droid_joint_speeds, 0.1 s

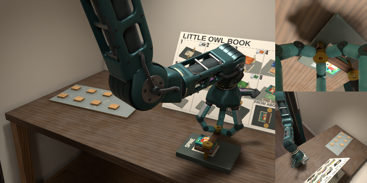R joints -3 13 84 21 -65 146, 506 60 902, -3 -1 -100, -83 -56 3, 21, tips 0 -19 135, 16 9 136, -16 9 136. Torso joints 827. Base. Camera -89 -414 1330, 51 77 -39, 84 -55 2

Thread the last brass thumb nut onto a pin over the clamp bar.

[-0.05, -0.01, 0.00, -0.16, 0.06, 0.24, 0.96, 0.000, 0.000, 0.000, -0.001, -0.001, 0.009, 0.000, 0.000, 0.000, 0.000, 0.000, 0.000, 0.00]
